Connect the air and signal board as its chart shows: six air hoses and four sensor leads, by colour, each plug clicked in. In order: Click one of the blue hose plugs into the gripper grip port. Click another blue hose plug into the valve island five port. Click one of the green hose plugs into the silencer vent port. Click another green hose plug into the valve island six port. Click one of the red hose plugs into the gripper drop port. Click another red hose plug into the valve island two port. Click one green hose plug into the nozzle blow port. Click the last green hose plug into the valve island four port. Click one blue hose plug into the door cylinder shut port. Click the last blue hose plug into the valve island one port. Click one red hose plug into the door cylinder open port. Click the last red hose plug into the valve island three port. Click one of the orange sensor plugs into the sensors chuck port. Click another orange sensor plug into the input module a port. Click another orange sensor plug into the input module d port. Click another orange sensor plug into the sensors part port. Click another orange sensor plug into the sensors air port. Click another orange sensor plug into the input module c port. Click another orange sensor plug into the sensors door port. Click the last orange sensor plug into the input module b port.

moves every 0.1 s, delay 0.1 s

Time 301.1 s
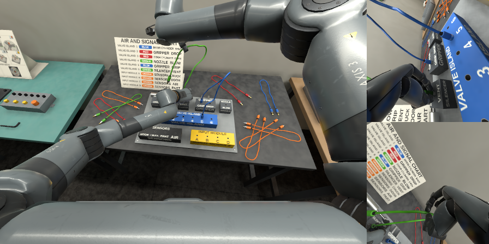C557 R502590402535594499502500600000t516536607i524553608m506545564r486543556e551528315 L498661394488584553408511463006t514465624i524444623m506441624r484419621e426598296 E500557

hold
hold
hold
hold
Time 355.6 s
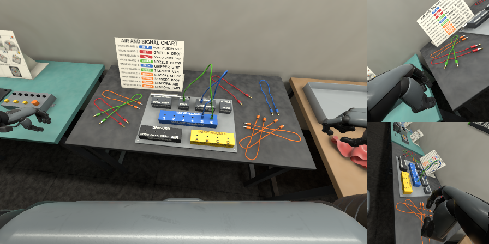C557 R617603303500600501437500577010t517528608i526565609m506543575r487540566e610531204 L338640340500600501488501401024t517473624i525433625m506433625r486433621e370547249 E500557

L497503499
hold
hold
hold
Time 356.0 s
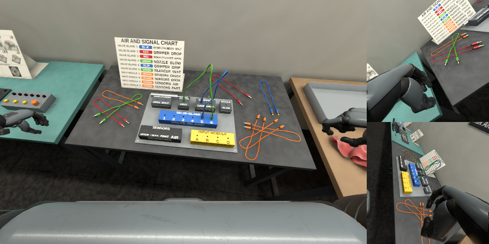C557 R617603303500600501437500577010t517528608i526565609m506543575r487540566e610531204 L336642338500600500489500401024t517473624i525433625m506433625r486433621e370549249 E500557

hold
Lt500501500i500498500
Lt500509501i501489502m500508494r500505498
Lt499523502i502475502m500521477r501520485
Lt500533499i503467499m500523461r502527467
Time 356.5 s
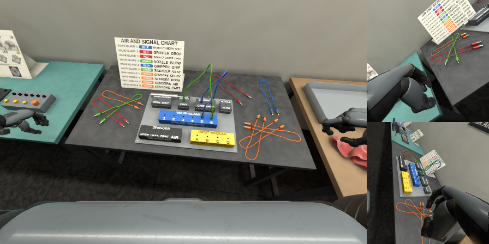C557 R617603303500600501437500577010t517528608i526565609m506543575r487540566e610531204 L336642338500600500489500401026t517475624i526430625m506435624r486433620e370549249 E500557

Lt500531497i502474497m500514460r501520457
Li502485497m500501475r500509464
Lm500500488
Lm500500495r500501493
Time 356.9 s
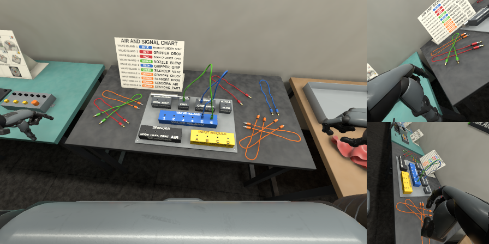C557 R616603303500600501437500577010t517528608i526565609m506543575r487540566e610531204 L336642338500600500489500401067t517510623i529397624m506456580r487460577e370549249 E500557

Lr500499495
Lm500500499 B502500496
B507500483
L501500501 B514500464
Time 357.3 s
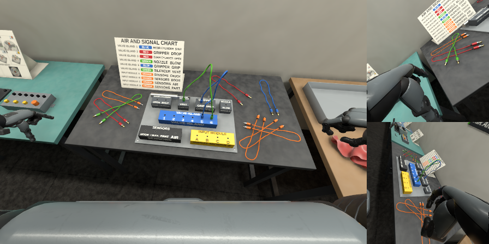C557 R617603303500600501437500577010t517528608i526565609m506543575r487540566e610531204 L336642338500600500489500401071t517513622i529395624m506456575r487460567e370549249 E500557

R501501502 L502500504 B520499448
R502502502 B524499440
B525499440
L501500500 B524499445
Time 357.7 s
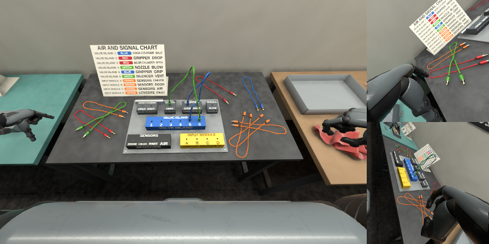C557 R617603302501600501437500578010t517528608i526565609m506543575r487540566e610531204 L337642339500600500489500401071t517513622i529395624m506456575r487459567e370549249 E500557

B519499454
R500499498 B513500469
L499499497 B506500487
R498499499 L498499496
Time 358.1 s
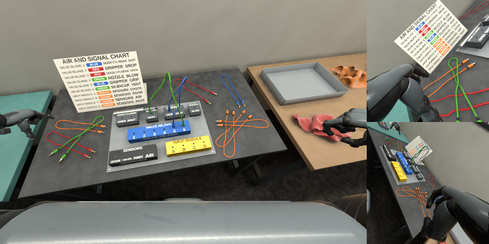C557 R617603302500600500437500577010t517528608i526565609m506543575r487540566e610531203 L337642338500600500489500401071t517513622i529395624m506456575r487459567e369549248 E500557

R498498499
hold
hold
hold
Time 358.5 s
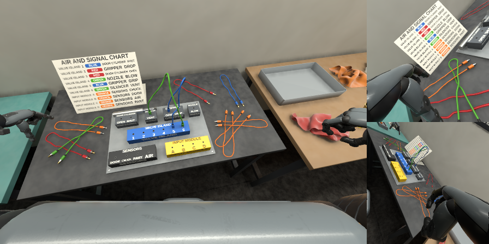C557 R617602303500600501437500577010t517528608i526565609m506543575r487540566e610531205 L336642338500600500489500401071t517513622i529395624m506456575r487459567e370549249 E500557

R501501501
hold
hold
hold
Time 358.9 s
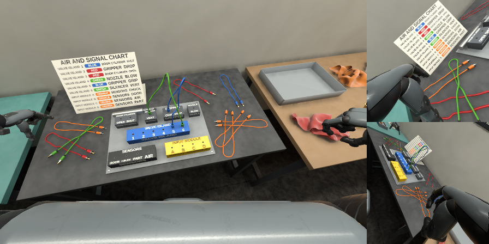C557 R617603303500600501437500577010t517528608i526565609m506543575r487540566e610531204 L336642338500600500489500401071t517513622i529395624m506456575r487459567e370549249 E500557

L501520500500501500500t501498501i500502501
L502539501500502500500t500493502i499507501
L503547501500502500500t500489502i499511501
L501543501500502500500t500490501i499512500
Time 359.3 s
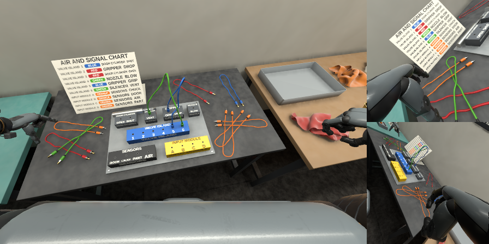C557 R616603303500600501437500577010t517528608i526565609m506543575r487540566e610531204 L336650338500600500488500401067t517511623i529398625m506456575r487459567e370556250 E500557

L501534500500502500500t500489499i499511495
L502522500t500490493i499512489
L501511500t500489489i499512485
Lt500488485i499511488
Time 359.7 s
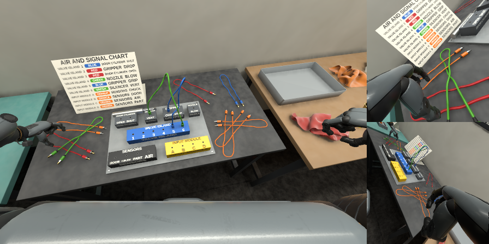C557 R617603303500600501437500577010t517528608i526565609m506543575r487540566e610531204 L337665339501600500485500401044t517496623i527415620m506456575r487459567e373570253 E500557

Lt500489489i499510494
Lt500489494i499510499
Lt500490498i499512500
Lt500489500i499505500
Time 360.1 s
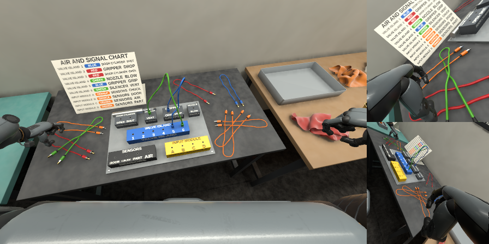C557 R617603303500600501437500577010t517528608i526565609m506543575r487540566e610531204 L337666339500600500485500401023t517482608i526428609m506456575r487459567e373571254 E500557

Li499505500
L499499499t501500499i500504498m500500499r500500499
Lt500505500i500502500m500501500r500501500
Lt500501500m500501500
